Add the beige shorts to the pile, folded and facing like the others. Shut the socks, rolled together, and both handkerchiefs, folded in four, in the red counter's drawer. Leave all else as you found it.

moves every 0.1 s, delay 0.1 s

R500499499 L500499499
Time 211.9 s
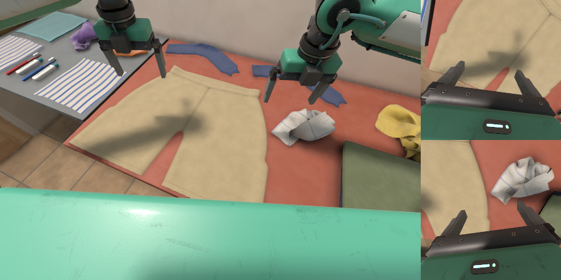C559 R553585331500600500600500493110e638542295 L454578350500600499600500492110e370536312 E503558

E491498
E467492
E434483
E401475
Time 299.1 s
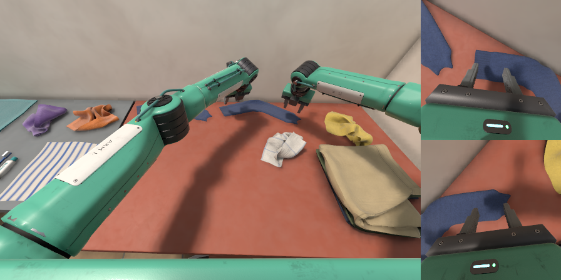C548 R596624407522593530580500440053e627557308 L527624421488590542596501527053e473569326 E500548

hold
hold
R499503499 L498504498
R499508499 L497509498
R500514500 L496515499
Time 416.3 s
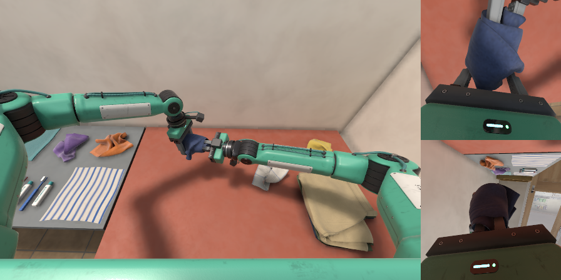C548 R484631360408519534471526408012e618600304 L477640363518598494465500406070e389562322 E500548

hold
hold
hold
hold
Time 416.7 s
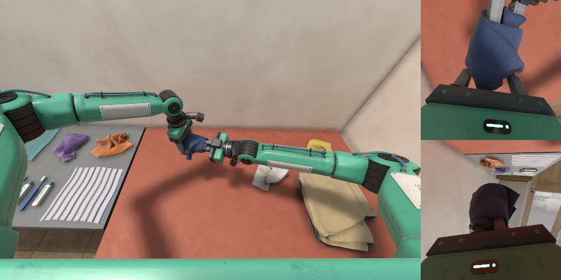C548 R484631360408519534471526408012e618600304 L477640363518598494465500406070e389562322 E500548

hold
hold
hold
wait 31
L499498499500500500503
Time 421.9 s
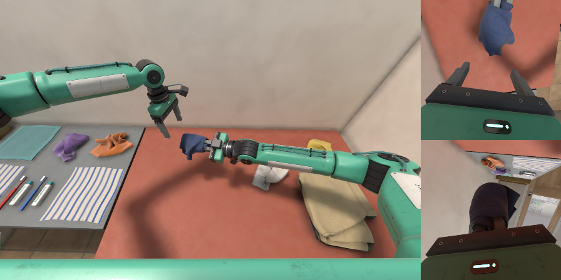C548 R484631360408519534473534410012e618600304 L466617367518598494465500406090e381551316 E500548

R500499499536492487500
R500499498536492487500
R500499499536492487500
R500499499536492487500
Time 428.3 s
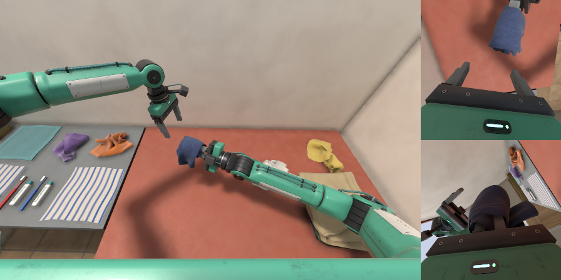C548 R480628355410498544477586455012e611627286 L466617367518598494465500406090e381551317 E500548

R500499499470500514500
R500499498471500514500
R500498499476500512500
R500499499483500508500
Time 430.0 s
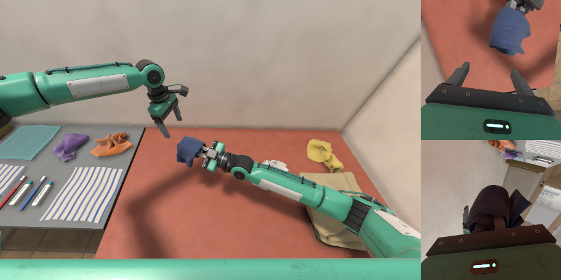C548 R480628355410498544460541418012e611627286 L466617367518598494465500406090e381551317 E500548

R500499499500500500497 L509500489501502503500
L511500487502502504503
R500499498500500500504 L513500485502502505500
L514499484503503507500
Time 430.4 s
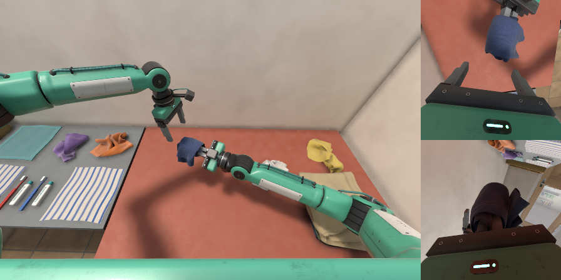C548 R480628355410499544460541418005e611627286 L470617363513599496463501407093e383550318 E500548

L512499485503503507500
L509500488503503506500
L506501491502503506500
R500499499 L503502495502503506500
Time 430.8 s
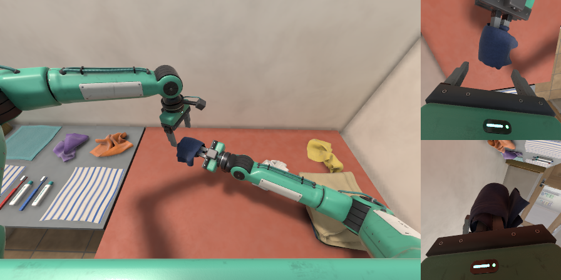C548 R480628355410499544460541418007e611627286 L474617358504600499458501409093e388547320 E500548

L501507497502502504500
L500514499
L499521499e504508503
L499523499500500500496
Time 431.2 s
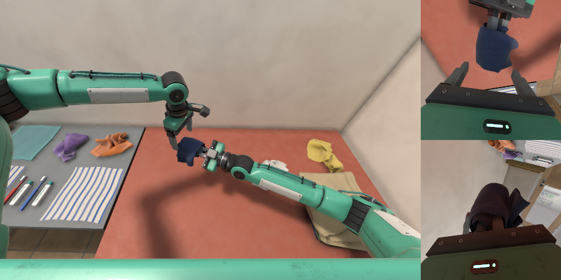C548 R480628355410499544460541418007e611627286 L475622357499600501456501410093e391548322 E500548

L500522499
L501521499
L500518499
L500514499500500500497
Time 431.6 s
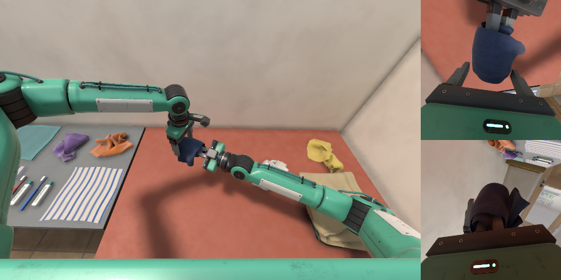C548 R480628355410499544460541418007e611627286 L475631357499600501456500410089e392552323 E500548

L500510499
L500507499500500500482
L500503500
L500500500500500500490
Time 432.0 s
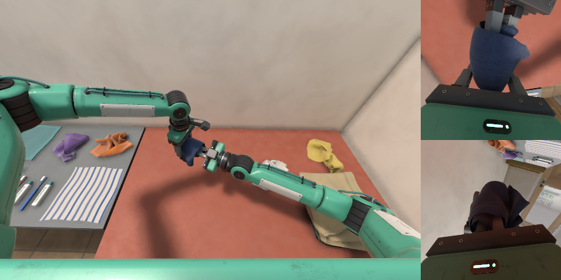C548 R480628355410499544460541418007e611627286 L475636357499600501456500410068e392555323 E500548

L500499500500500500490
L500499500500500500490
L501499500500500500490
L501499500500500500490
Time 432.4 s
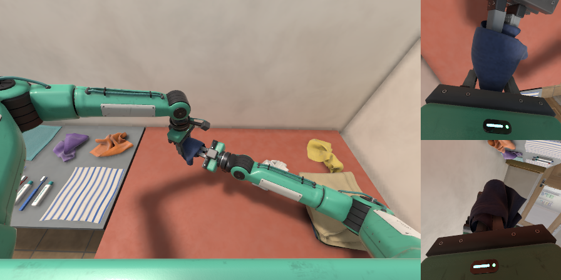C548 R480628355410499544460541418007e611627286 L475636358499600501456500410048e393555324 E500548

L501499500500500500490
L500499499500500500490
L500499499501500500496
L500499499501499500490
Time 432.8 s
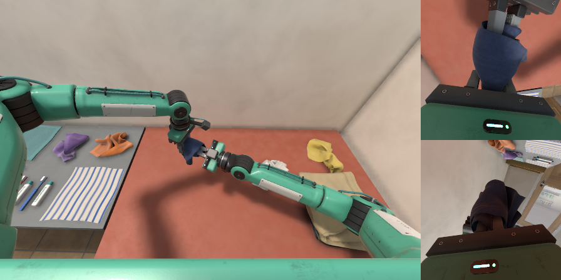C548 R480628355410499544459541418007e611627286 L475636358498600501456500410035e393555324 E500548

L500499499500499500490
L501499499500500500490
L501499499500501500490
L501499498500500499490
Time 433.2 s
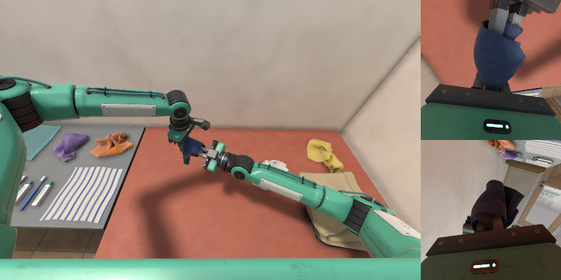C548 R480628355410499544460541418007e611627286 L475636358498600501457500410019e393555324 E500548

L501499498500500499490
L501500498500500500492
L501500498500500500492
L501499498500500500492
hold
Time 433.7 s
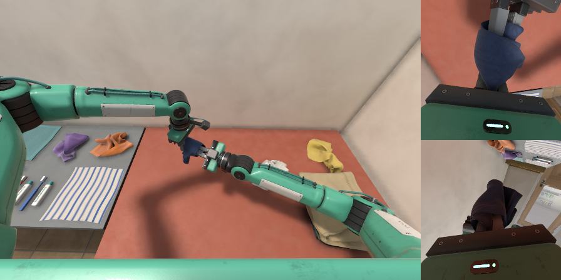C548 R480628355410499544460541418007e612627286 L475636358499600501457501410014e393555324 E500548

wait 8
L499500498
L497500500
L494499501
L492499502
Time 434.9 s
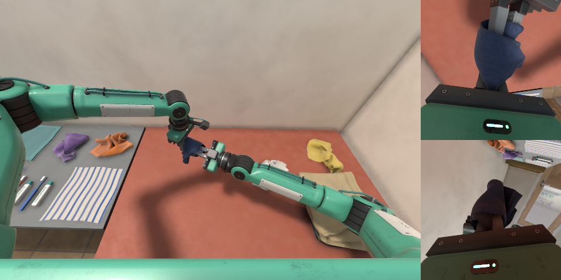C548 R480628355410499544460541418007e611627286 L474636358499600501457501410014e392556323 E500548

L490499503
L490499503e496498498
Re501496504 L492499503e498497499
L495499502
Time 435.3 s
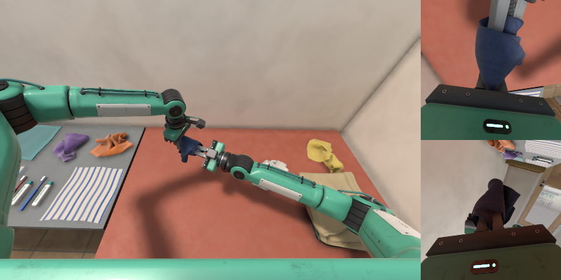C548 R480629355410499544460541418007e611627286 L470637360499600501457501410013e390556322 E500548

hold
L499498500
hold
hold
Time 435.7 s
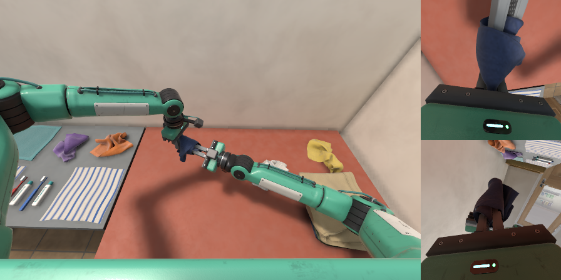C548 R480628355410499544460541418007e611627286 L469636361499600501457501410013e389555322 E500548

hold
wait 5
L498499500
L495499501
L492499502
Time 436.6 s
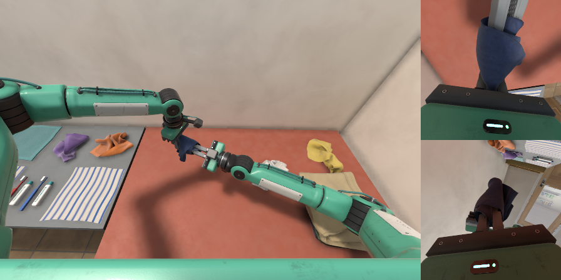C548 R480628355410499544460541418008e611627286 L468636361499600501457501410013e389555322 E500548

L490499504
L487499505
L484498506
L484498506
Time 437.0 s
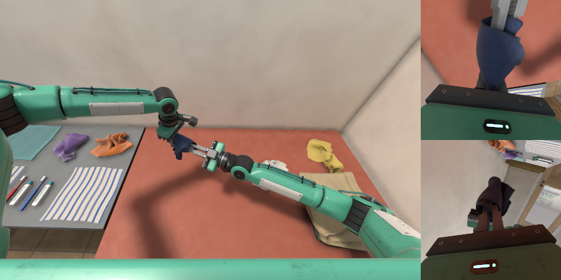C548 R480628355410499544460541418007e611627286 L463636363499600501457501410013e386555320 E500548

L484498507
L483498507
L484498507
L484498506
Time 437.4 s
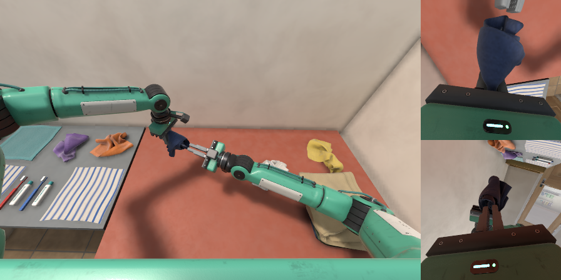C548 R480628355410499544460541418007e611627286 L456636367499600501457501410013e382555318 E500548

L484497506
L486497505e496497497
L489497504
L492497503
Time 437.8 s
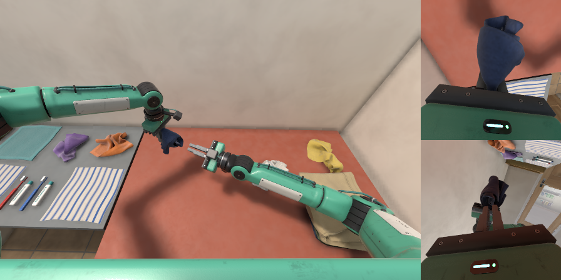C548 R480629355410499544460541418007e611627286 L450636370499600501457501410013e379555315 E500548

L495498502
L497498501
hold
hold
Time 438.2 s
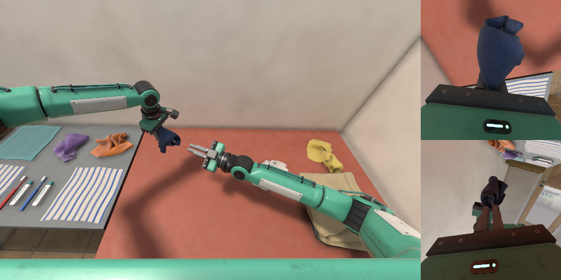C548 R480629355410499544460541418007e611627286 L448635371499600501457501410013e378555315 E500548

hold
hold
L501499498
hold
L501499499
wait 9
B499500500
B493501495
L501498498 B482502487
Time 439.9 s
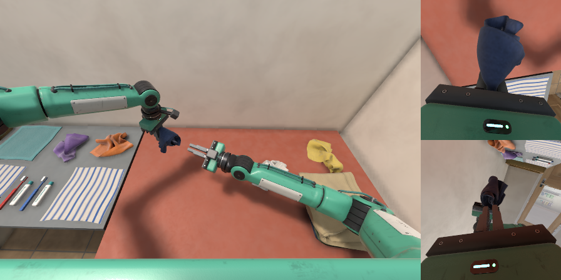C548 R480629355410499544460541418007e611627286 L448635371499600501457501410013e378555315 E500548

B470503478
B459503470
B450504463
B442506457
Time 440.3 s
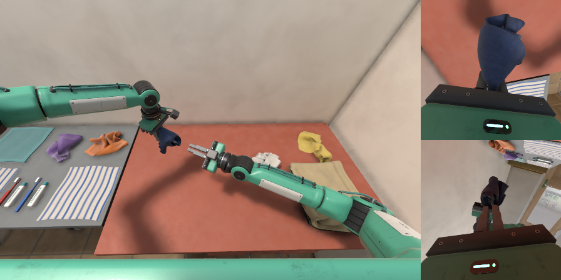C549 R480629354410499544460541418007e612627284 L448635370499600501457501410013e378554313 E500548

B439507455
B436507453
B434508451
B436508452
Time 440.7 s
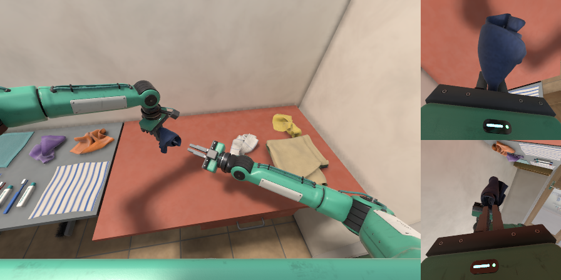C548 R480629355410499544460541418007e611627286 L448635371499600501457501410013e378555314 E500548

L500498498 B442506456
B448505461
B456504467
B466503475
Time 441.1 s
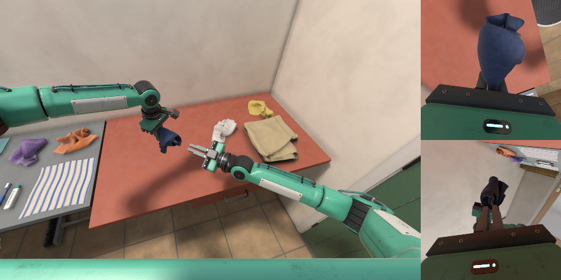C548 R480629356410499544460541418007e611627287 L448635372499600501457501410013e378555316 E500548

B478502484
B489501492
hold
hold
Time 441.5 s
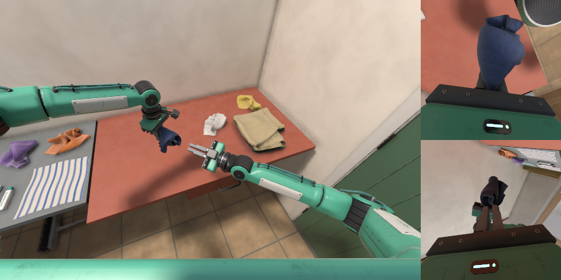C548 R480629356410499544460541418007e611627288 L448635372499600501457501410013e378555316 E500548

hold
L501497497500501500500
L500497496
hold
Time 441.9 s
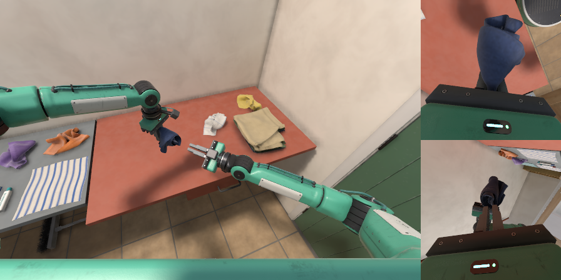C548 R480629355410499544460541418007e611627286 L448635371499600501457500410013e378555314 E500548

hold
hold
hold
hold
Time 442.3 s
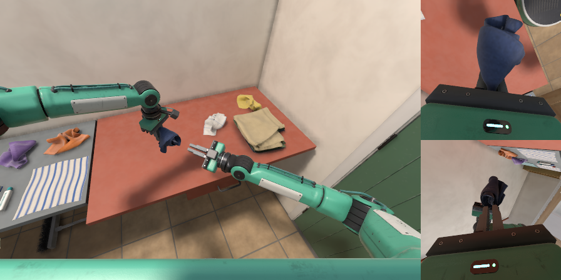C548 R480629355410499544460541418007e611627286 L448635371499600501456500410013e378555315 E500548

hold
hold
hold
R500500499501500499500
R500500497503499497500
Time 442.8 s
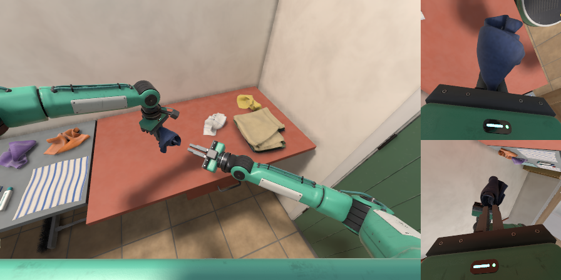C548 R480629355410499544460541418007e611627286 L448635371499600501456500410013e378555315 E500548

R500501496506499495500
R499503495509498492500
R499505493511497489500
R500506493514496486500e503492507
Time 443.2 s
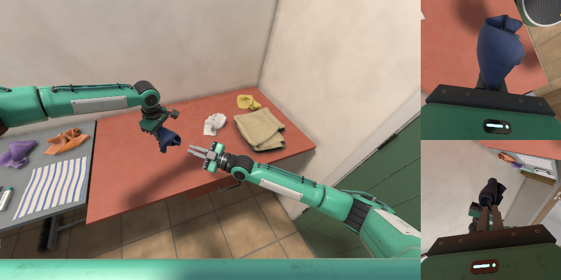C548 R480630354409502542464550421007e612626287 L448635371499600501456500410013e378555315 E500548

R500509491517495484500
R500510490520493481500e504489509
R502511490522492479500e505487510
R504512489524491478500e506486510
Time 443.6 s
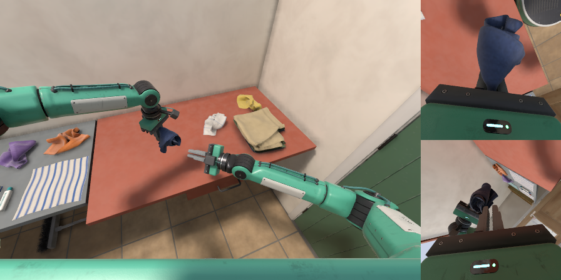C548 R479634351408514538485575435007e613623289 L448635371499600501456500410013e378555315 E500548

R506513489527489476500e506485511
R508514489528486475500e506484511
R511515489529484474500e506484510
R514516490529483474500e507483510
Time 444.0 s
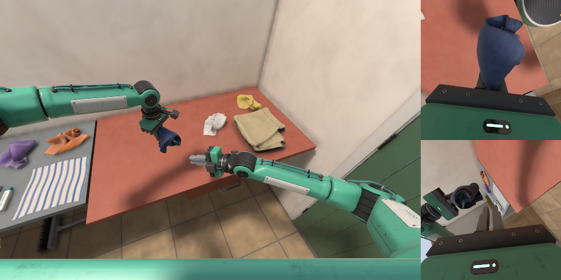C548 R482640347411533532523592469007e616618292 L448635371499600501456500410013e378555315 E500548

R517516490530481473500e507483510
R520516491530479472500e507483509
R522515492529477472500e506483508
R525514493529475471500e506483508
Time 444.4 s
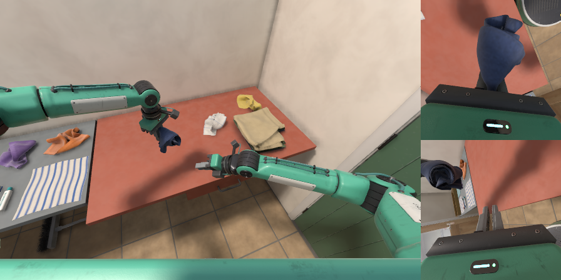C548 R489647343421554529560577520007e620612295 L448635371499600501456500410013e378555315 E500548

R526512494527474472500e506483508
R528511495525474473500e506484507
R530510497523474473500e506484506
R530508497521473473500e505485506
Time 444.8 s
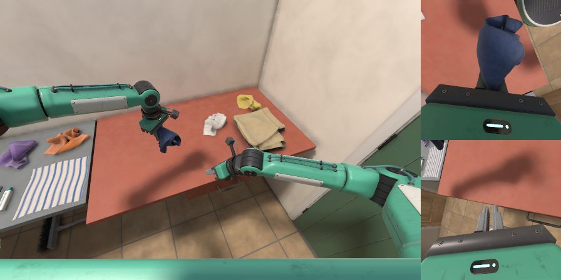C548 R500653341438573528566531568007e623605297 L448635371499600501456500410013e378555315 E500548

R530505497519473474500e504485505
R530504498516474475500e505486504
R529502499514475476500e504487504
R527501499512477478500e504488504
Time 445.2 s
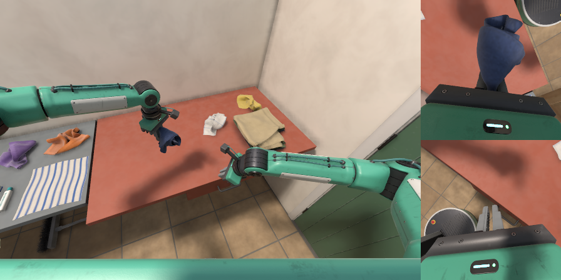C548 R513656340458585530537486592007e626598299 L448635371499600501456500410013e378555315 E500548

R525500498510479480500e504489503
R524499499508480481500e503490503
R522498499507482483500e503491502
R518497499506485486500e502493501
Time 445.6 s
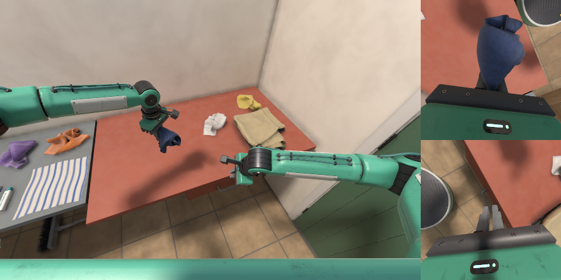C548 R524657340475591533498466594007e628593299 L448635371499600501456500410013e378555315 E500548

R515498499504488488500e501495501
R512498499502491491500e501496501
R509498499502494494500
R505498499501496496500
